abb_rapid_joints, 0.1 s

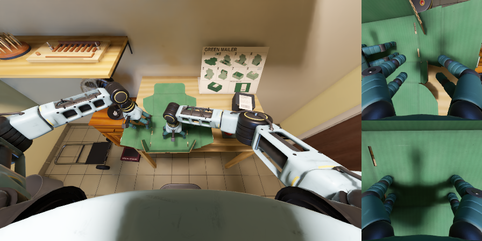R joints 59 5 -92 71 62 -76 -20, 427 38 876, 0 0 -100, -1 100 0, 100, tips 19 -58 131, 19 58 132, -19 58 131, -19 -58 131. L joints 65 56 -83 105 80 -75 -48, 439 205 976, -3 -16 -99, 10 98 -16, 54, tips 19 35 131, 19 -35 131, -19 -36 131, -19 35 131. Torso joints 837. Base. Head 0 58. Camera 120 1 1522, 53 0 -85, 0 -100 0
T_ROB_R: MoveAbsJ [58.9,4.6,-92.1,70.8,61.7,-76.0,-20.4], vmax, fine, tool0;
T_ROB_R: g_MoveTo 99.5;
T_ROB_R: Set_thumb [18.6,-58.0,131.2];
T_ROB_R: Set_index [18.6,57.8,131.6];
T_ROB_R: Set_middle [-18.6,58.1,131.4];
T_ROB_R: Set_ring [-18.6,-58.3,131.0];
T_ROB_L: MoveAbsJ [64.7,56.0,-82.6,104.9,80.3,-75.0,-48.3], vmax, fine, tool0;
T_ROB_L: g_MoveTo 53.8;
T_ROB_L: Set_thumb [18.7,35.1,130.9];
T_ROB_L: Set_index [18.6,-34.9,130.8];
T_ROB_L: Set_middle [-18.6,-35.8,130.8];
T_ROB_L: Set_ring [-18.6,35.2,130.7];
Set_torso [836.6];
Set_base [0.0,0.0,0.0];
Set_head [0.1,57.9];

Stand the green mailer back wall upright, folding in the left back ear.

T_ROB_R: MoveAbsJ [58.2,4.2,-92.8,69.6,61.1,-75.1,-20.8], vmax, fine, tool0;
T_ROB_R: g_MoveTo 101.5;
T_ROB_R: Set_thumb [18.6,-58.6,131.4];
T_ROB_R: Set_index [18.6,58.9,131.0];
T_ROB_R: Set_middle [-18.6,58.3,131.5];
T_ROB_R: Set_ring [-18.6,-57.3,131.2];
T_ROB_L: MoveAbsJ [63.0,52.7,-82.5,95.6,82.1,-70.9,-56.9], vmax, fine, tool0;
T_ROB_L: g_MoveTo 54.3;
T_ROB_L: Set_thumb [18.7,35.3,131.0];
T_ROB_L: Set_index [18.6,-35.3,130.8];
T_ROB_L: Set_middle [-18.6,-35.3,130.8];
T_ROB_L: Set_ring [-18.6,35.5,130.7];
Set_torso [835.6];
Set_base [0.0,-0.1,0.0];
